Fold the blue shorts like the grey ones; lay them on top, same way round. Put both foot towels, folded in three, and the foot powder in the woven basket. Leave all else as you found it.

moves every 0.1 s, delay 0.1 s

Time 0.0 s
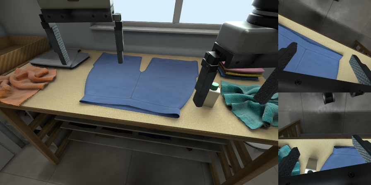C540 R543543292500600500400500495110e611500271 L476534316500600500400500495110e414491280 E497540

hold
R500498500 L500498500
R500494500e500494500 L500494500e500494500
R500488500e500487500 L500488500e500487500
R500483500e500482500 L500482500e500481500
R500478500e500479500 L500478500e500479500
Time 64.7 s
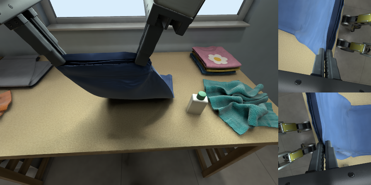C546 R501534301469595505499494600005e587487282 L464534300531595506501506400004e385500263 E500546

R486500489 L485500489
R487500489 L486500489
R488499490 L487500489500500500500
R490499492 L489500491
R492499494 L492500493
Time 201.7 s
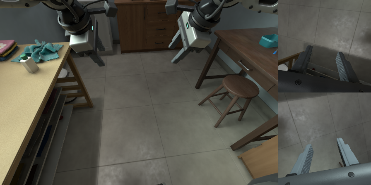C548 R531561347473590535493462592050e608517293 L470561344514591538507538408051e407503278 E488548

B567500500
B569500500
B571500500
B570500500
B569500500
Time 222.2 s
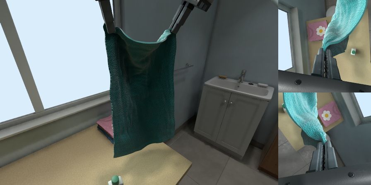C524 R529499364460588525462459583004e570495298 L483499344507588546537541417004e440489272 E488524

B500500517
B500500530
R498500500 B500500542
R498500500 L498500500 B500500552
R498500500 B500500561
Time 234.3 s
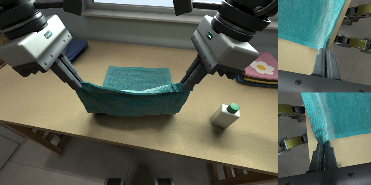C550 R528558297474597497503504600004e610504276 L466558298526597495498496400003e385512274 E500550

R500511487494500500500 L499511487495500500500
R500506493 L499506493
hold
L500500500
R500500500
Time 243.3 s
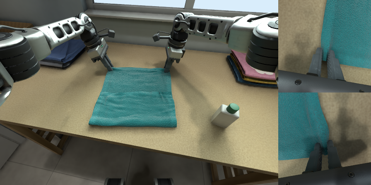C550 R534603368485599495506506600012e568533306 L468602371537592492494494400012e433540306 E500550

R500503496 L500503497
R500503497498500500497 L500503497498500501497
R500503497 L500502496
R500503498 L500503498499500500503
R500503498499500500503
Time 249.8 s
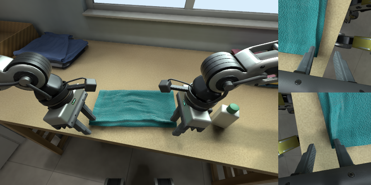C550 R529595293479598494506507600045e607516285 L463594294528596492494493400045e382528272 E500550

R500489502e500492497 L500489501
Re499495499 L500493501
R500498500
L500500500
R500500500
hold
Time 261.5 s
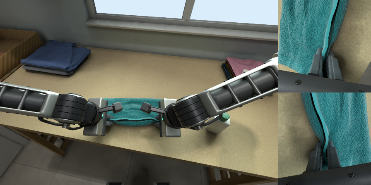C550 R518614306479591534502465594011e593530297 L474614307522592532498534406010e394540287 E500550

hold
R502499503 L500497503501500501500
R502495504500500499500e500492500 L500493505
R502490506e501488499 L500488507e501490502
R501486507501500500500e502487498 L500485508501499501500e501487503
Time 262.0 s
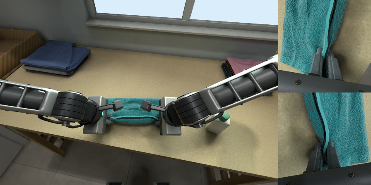C550 R519611307480592534502465594011e594527296 L474611309521592533498534406009e394537287 E500550

R500483508 L500483508502499501500
R499481508501500501500 L500481509502500501500
R499478510502500501500 L500479510502500501500
R500476512502499501500 L501476513502499502500
R501473515502499501500 L501473516503499502500
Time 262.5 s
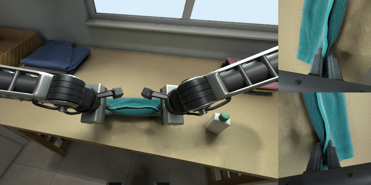C550 R519601312478590537502463593011e596520294 L475601314519592535498536407009e395531288 E500550

R501469518503500501500e505478492 L501470518503499502500
R500467519503499501500e505477491 L500468519503499503500
R500466519503499501500e506480490 L500467520504499503500
R501467520503499502500e506483489 L501467520504499502500
R501468519503499502500 L501468519503499502500
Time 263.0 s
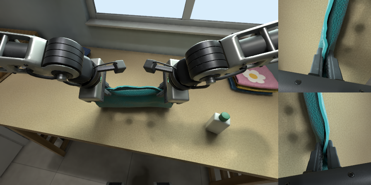C550 R519583322475588541502459591011e599509289 L475583324514590541498541409009e397521289 E500550

R501469519 L501470519503499502500e507482502
R501471518502500501500 L501471519503499502500
R501470519502500501500 L500470519503499502500
R501469519502500501500 L500470519
R501470519502499501500 L501470520502499501500
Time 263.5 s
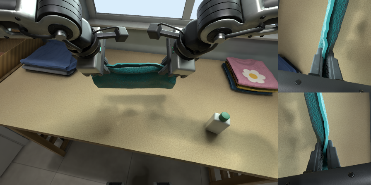C550 R520565333473586543502455589011e601503285 L475566335511589544498544410009e400513290 E500550

R501471519503499501500 L501471519502499502500
R501473518 L501473518502499502500
R501476515502500501500 L500476516503499501500
R500481512e497493498 L500481513
R500485510 L500485510
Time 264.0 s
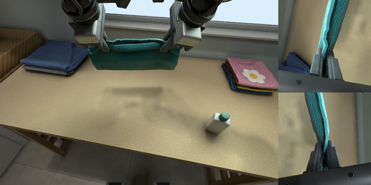C550 R520553341471584546502453588011e600500284 L476554343509588546499547412009e404508291 E500550

R500491506 L500491506501500501500
hold
hold
hold
hold
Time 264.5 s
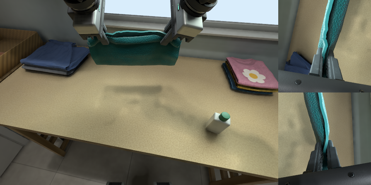C550 R520551342471584546502453588011e600499284 L476551344508588547498547412009e405507291 E500550

hold
hold
B500500503
B500500508
B500500514
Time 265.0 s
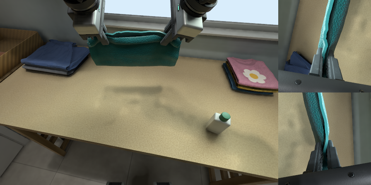C550 R520551342471584546502453588011e600499283 L476551344508588547498547412009e405507291 E500550

B500500520
L499500500 B500500527
B500500533
B500500539
B500500544
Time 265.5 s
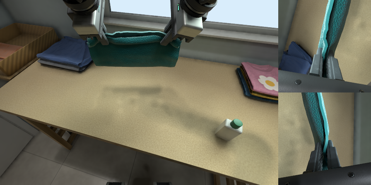C550 R520551342471584546502453588011e600499284 L476552344508588547498547412009e405507291 E500550

R499499500500499500500 L499500500500499500500 B500500550
B500500555
B500500560
B500500564
R500500500 L500499500500499499500 B500500568
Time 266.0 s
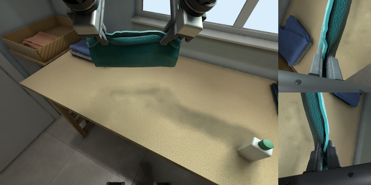C550 R520551342471584546502453588010e599499284 L475552344508588547498547412009e405507291 E500550

B500500572
L499500500 B500500575
B500500578
B500500580
B500500583
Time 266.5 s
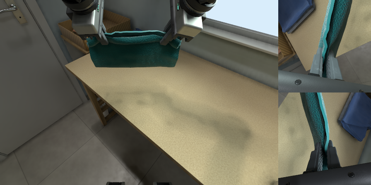C550 R520551343471584545502453588010e599499284 L475551344508588547499547412009e404507291 E500550

R500500500 B500500585
B500500586
B500500586
B500500586
B500500586
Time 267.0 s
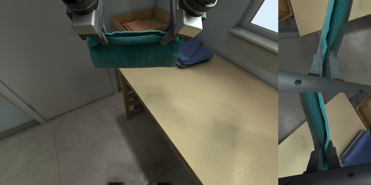C550 R520551343471584545502453588010e599499284 L475551344508588547499547412009e404507291 E500550

B500500585
B500500584
B500500583
B500500581
B500500578
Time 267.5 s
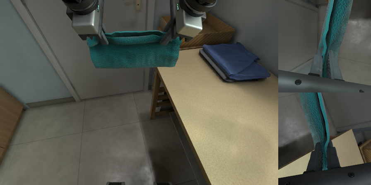C550 R520551343471584545502453588010e599499284 L475551344508588547499547412009e404507291 E500550

B500500574
B500500571
B500500568
B500500564
B500500559
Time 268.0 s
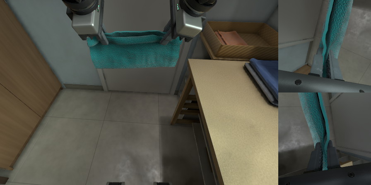C550 R520551343471584546502453588010e601499282 L475551344508588547499547412009e406507293 E500550

B500500554
B500500549
R501500499 L501500500 B500500544
Le502496500 B500500539
B500500533
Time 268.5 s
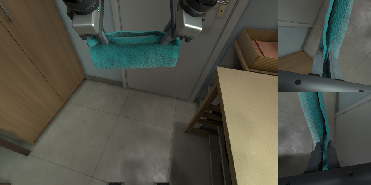C550 R520551342471584546502453588009e600499284 L476552344508588547499547412009e405507291 E500550

B500500526
R501500500 B500500520
B500500514
L501499500 B500500508
R501500500 B502500502
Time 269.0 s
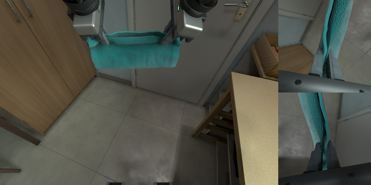C550 R520551342471584546502453588009e600499284 L476552344508588547499547412009e405506291 E500550

L500500500 B507500500
B515500500
B524500500
B533500500
B541500501
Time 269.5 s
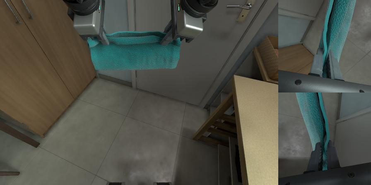C550 R520551342471584546502453588009e600499284 L476552344508588547499547412009e405506291 E500550

B548500501
B554500501
B559500501
B564500501
B567500500
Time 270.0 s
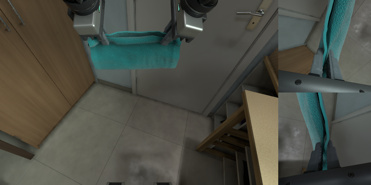C550 R520551342471584546502453588009e600499280 L476552344508588547499547412009e405506287 E500550

B570500500
B571500501
B571500501
B570500501
B568500501
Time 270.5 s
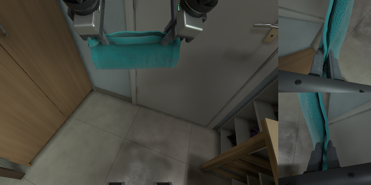C550 R520551342471584546502453588009e600499284 L476552344508588547499547412009e405506291 E500550

B565500501
B561500500
B556500500
B550500501
B543500501
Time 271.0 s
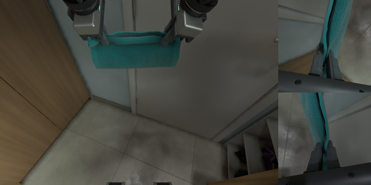C550 R520551342471584545502453588009e600499284 L476552344508588547499547412009e405506290 E500550

B536500500
B528500500
B520500500
B511500500
B503500499
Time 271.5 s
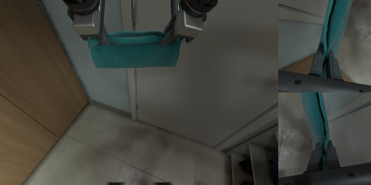C550 R520551342471584545502453588009e600499284 L476552344508588547499547412009e405506290 E500550

B501500495
B502500488
L500500501 B504500480
B506500472
B508500466
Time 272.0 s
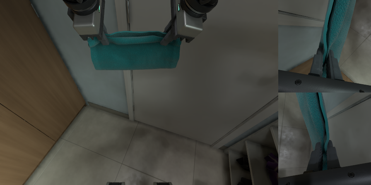C550 R520551342471584546502453588009e600499284 L476552344508588547499547412009e405506291 E500550

R501500500 L501500500 B509500459
B510500453
B511499447
R501500500500501500500 L500500500500501501500 B512499442
B513499437
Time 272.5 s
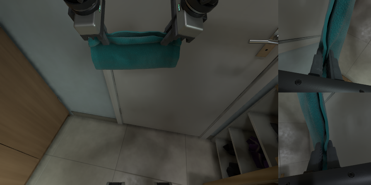C550 R521551342471584546501453588009e600499284 L476552344508588547499547412009e405506291 E500550

L501500500 B514499432
R501499500500501500500 B515499428
B516499424
B516499421
B517499419
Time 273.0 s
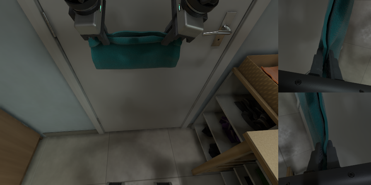C550 R521551342472584546502453588009e600499284 L476552344508588547499547412009e405506291 E500550

B517499417
B518499415
B518499414
B518498415
B517498415
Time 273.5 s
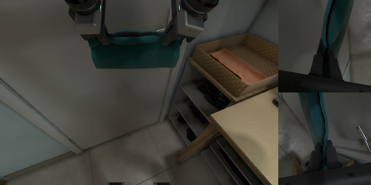C550 R521551342472584546502453588009e600499284 L476552344508588547499547412009e405506291 E500550

R501500499 B517499416
B517499418
B517499421
B516499424
R500500500 B515499427
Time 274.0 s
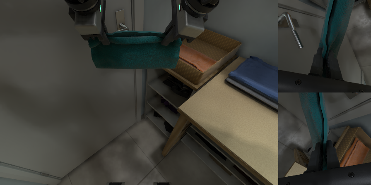C550 R521551342471584546502453588009e600499283 L476552344508588547499547412009e405506291 E500550

B514499431
B513499435
B512499441
B511499446
B510500452
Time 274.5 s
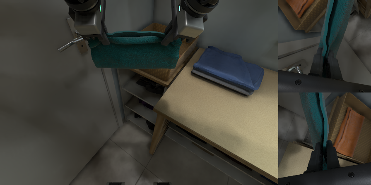C550 R521551342471584546502453588009e600499284 L476552344508588547499547412009e405506291 E500550

R499499500 L499500500 B509500458
B508500465
B506500471
R500500500 B504500478
L499499499 B503500485
